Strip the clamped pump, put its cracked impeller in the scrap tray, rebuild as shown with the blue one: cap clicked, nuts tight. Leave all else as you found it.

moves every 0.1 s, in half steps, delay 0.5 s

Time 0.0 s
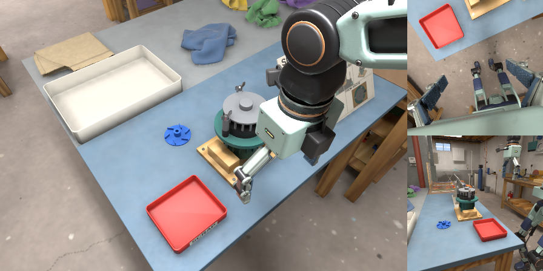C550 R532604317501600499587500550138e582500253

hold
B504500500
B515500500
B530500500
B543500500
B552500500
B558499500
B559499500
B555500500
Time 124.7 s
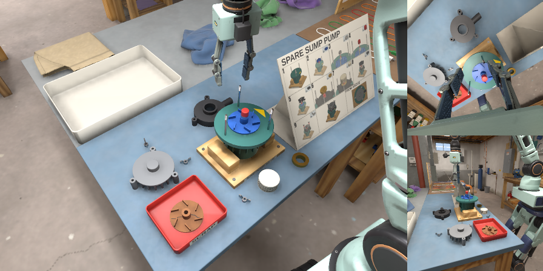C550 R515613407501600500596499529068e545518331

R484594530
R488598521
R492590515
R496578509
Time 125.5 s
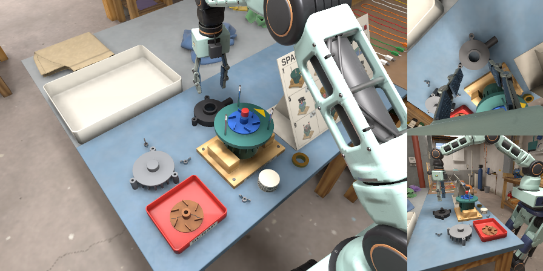C550 R503643427500600499596500529068e536543351

hold
hold
R500514500
R500526500
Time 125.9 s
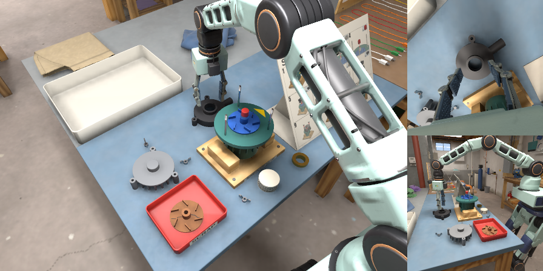C550 R503657428500600500596500529068e534551355

R500528500
R500522500
R500512500
hold
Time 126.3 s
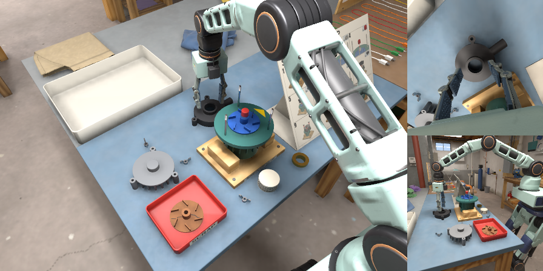C550 R503659429500600500596500529068e534552355

hold
R500500500500502500470
hold
hold
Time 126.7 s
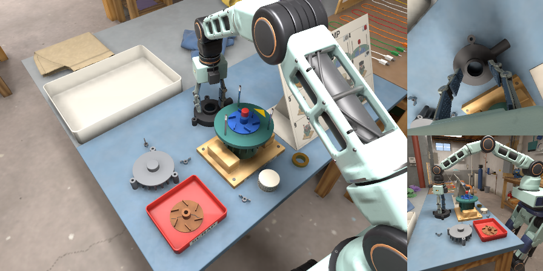C550 R503664428500600500596500529068e534555356

hold
hold
hold
hold
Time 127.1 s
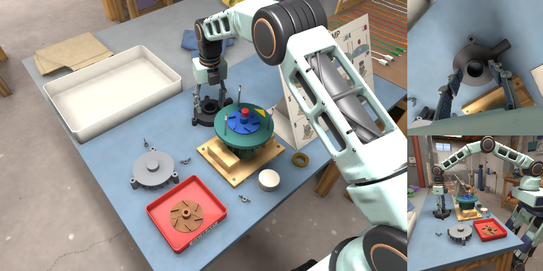C550 R503665429500600500596500528061e534555356

hold
R500478500
R500456500
R501430497
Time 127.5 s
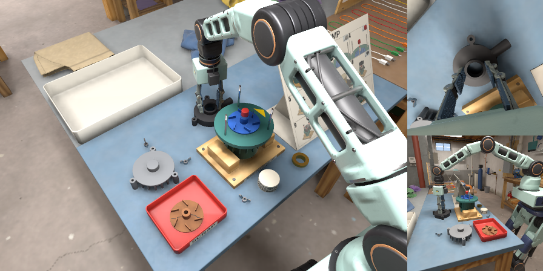C550 R503665429500600500596500528050e534555356

R502414495
R504402494
R506398490
R508398485
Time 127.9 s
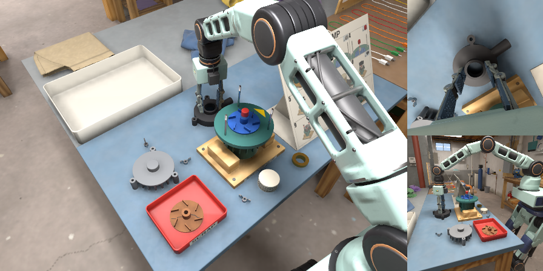C550 R503663429500600500596500528050e534554356

R513402480
R514402475
R518404469
R522408462
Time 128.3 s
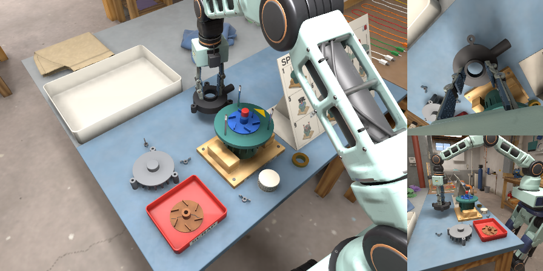C550 R503645428500600500596500528050e536544352

R527414455499498498500
R531424446
R536434437
R541450426
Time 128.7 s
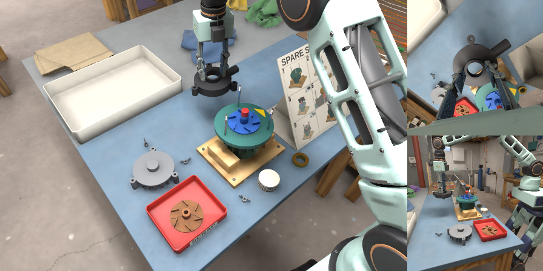C550 R505623424500600501596500528050e539532344

R547468419
R549496418
R546520421
R533540441
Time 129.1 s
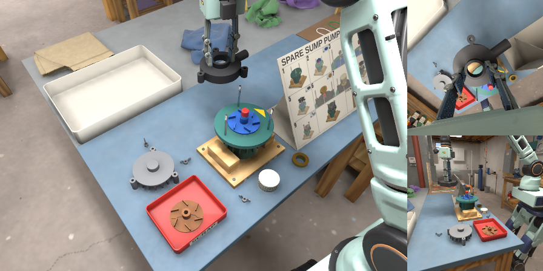C550 R512603412500600501596500529050e547516329

R521550461
R511546481
R504532494
R501516497
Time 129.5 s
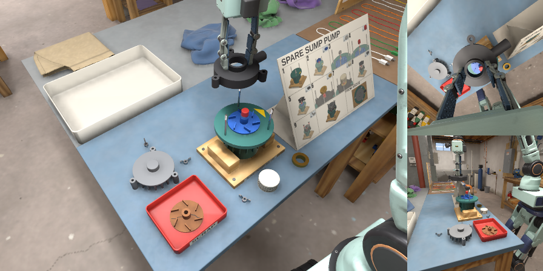C550 R522598395500600501596500529050e555505313

R500504500
hold
hold
R500500500
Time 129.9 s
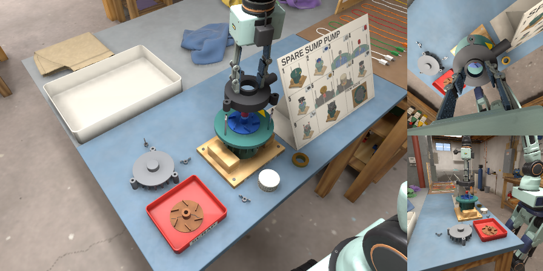C550 R527608387500600500596500529050e556505311

R500504500500502500500
R500506500
R500508500
R499508498
R498508501
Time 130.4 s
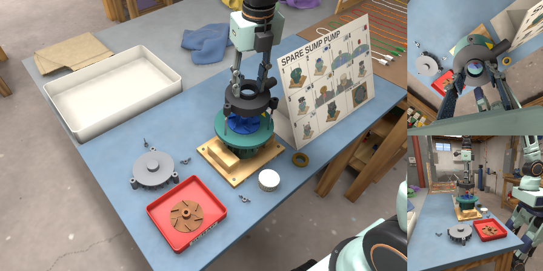C550 R527609387500600500596500529050e556505311

R498506501
hold
hold
hold
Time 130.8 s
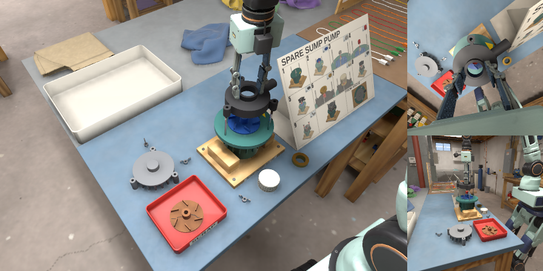C550 R527611387500600500596500528050e555505312

R500532500
R500566500
R500582500
R500572500
R500548500
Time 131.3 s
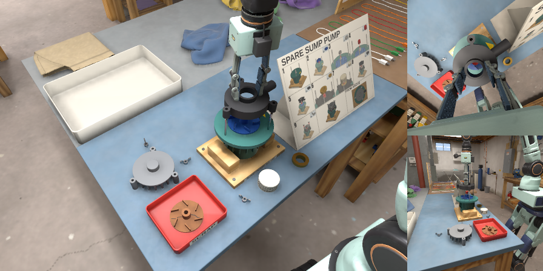C550 R527612387500600500596500528050e555505312

R500522500
R502506499
hold
hold
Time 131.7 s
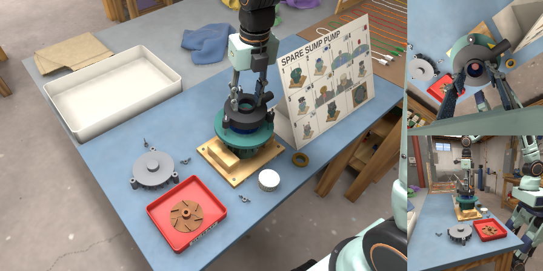C550 R527626387500600500596500528050e552509319

R500500500
hold
hold
hold
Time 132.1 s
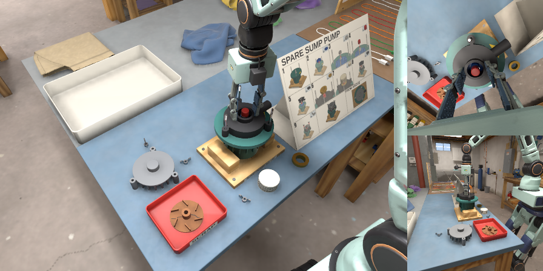C550 R527631387500600500596500528050e552509320

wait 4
R500500500500500500512
hold
hold
hold
R500496500
R500478500
R502456499
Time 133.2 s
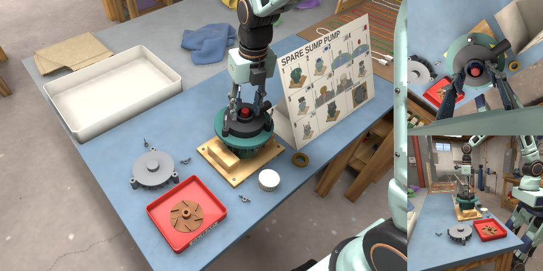C550 R526631387500600500596500528057e552509320

R507432492
R516422483500500500503
R531436469
R548464458
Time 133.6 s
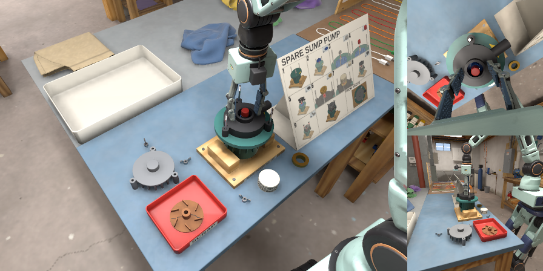C550 R526629387500600500596500528062e552509319

R565496456
R577524457
R580548467
R577562480499498498500
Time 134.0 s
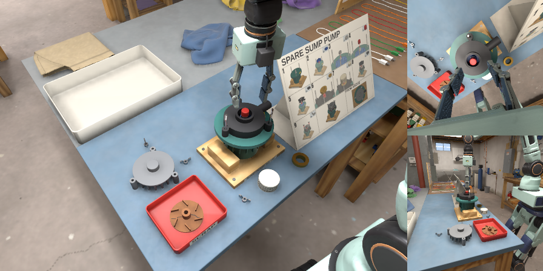C550 R529615385500600501596500528065e556505312

R573572490
R570578497
R561584501
R555588506
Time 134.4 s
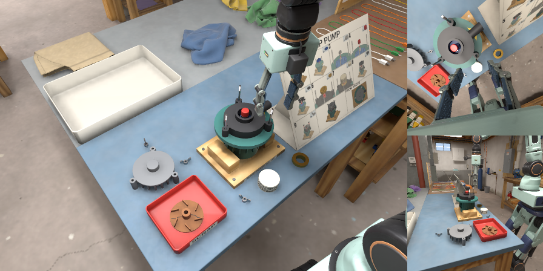C550 R544616375499600501596500528065e562501302

R547590510
R538588510
R526582507
R516570505
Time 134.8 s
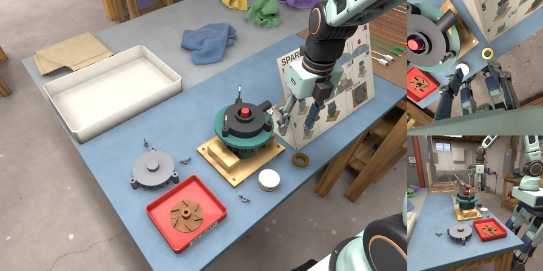C550 R560632373500600500596500529065e564502307

R506550504
R503534501
R500518500
R500504500
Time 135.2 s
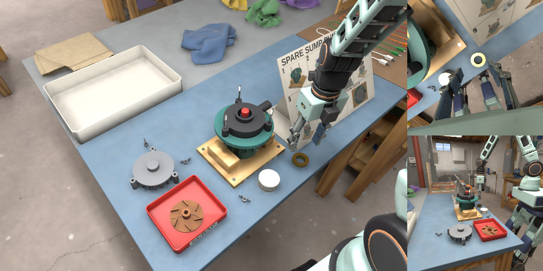C550 R570653375500600500596500529065e565509323

hold
hold
R500514500
R500528500
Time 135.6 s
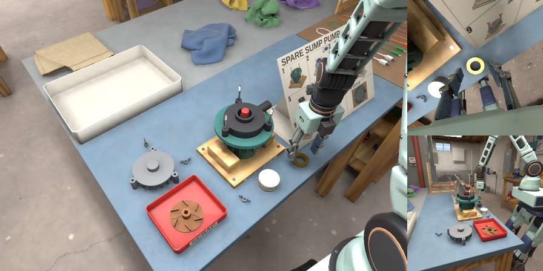C550 R571663376500600500596500529065e566515333

R501530502
R501520502
R500512500
hold
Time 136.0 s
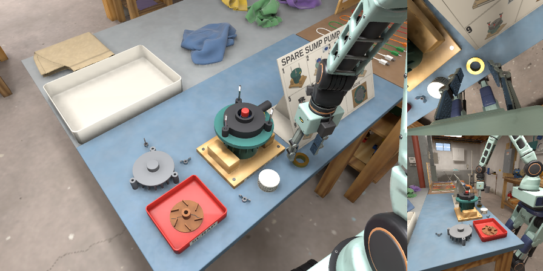C550 R571664376500600500596500529065e566516334

hold
R500500500500500500470
hold
hold
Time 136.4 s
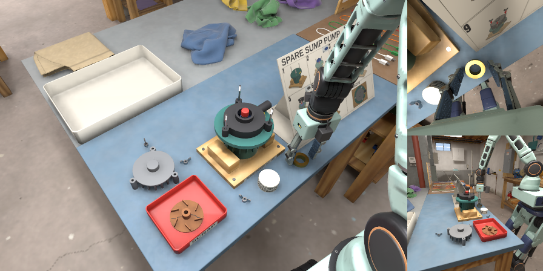C550 R571669376500600500596500529065e566519338

hold
hold
hold
hold
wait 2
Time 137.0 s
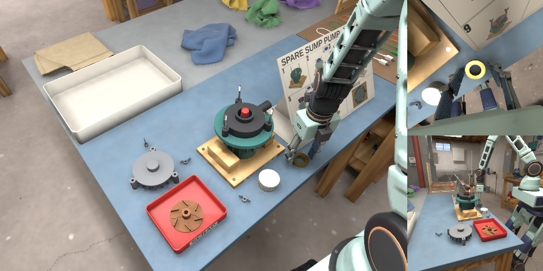C550 R571669376500600500596500529064e566519338

hold
hold
hold
R500478500
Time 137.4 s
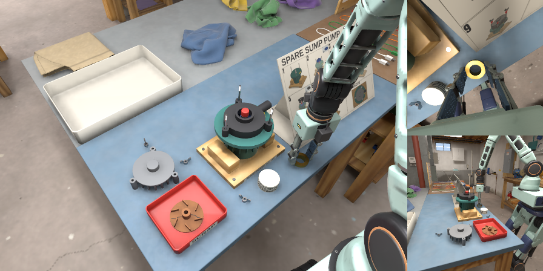C550 R571669376500600500596500529045e566519338

R499454498
R499430498
R496414500
R492404502
R488400504
R485402505
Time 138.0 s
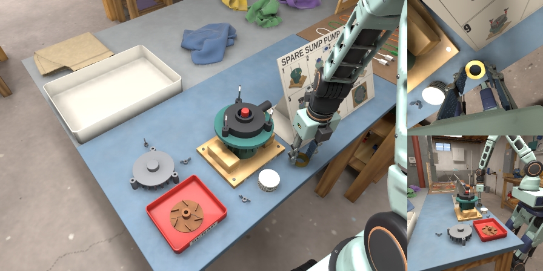C550 R571667376500600500596500529045e566518337

R481402507
R472404507
R464406509
R453412512
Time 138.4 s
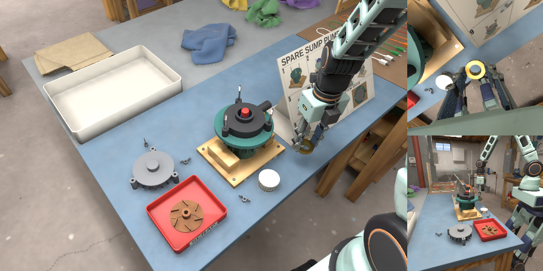C550 R570646376500600501596500529045e565507319

R444418517
R431434519
R419450522
R410474525
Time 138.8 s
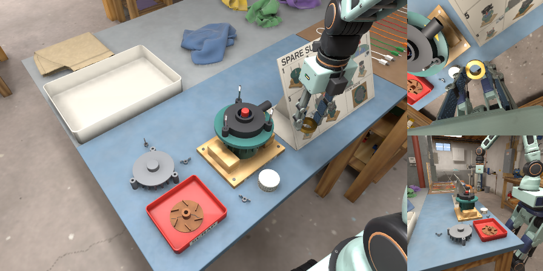C550 R566627377500600501596500529045e566502308

R406500527
R413530523
R426550521
R451560513
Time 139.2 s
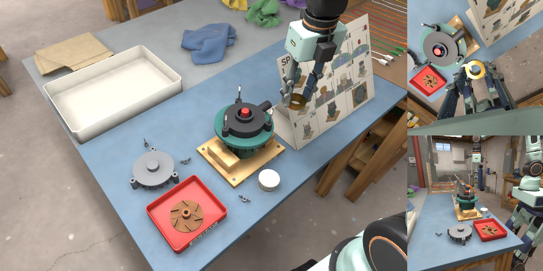C550 R551608381500600500596499529045e564501302

R473562509
R491550504
R498534501
R502516499
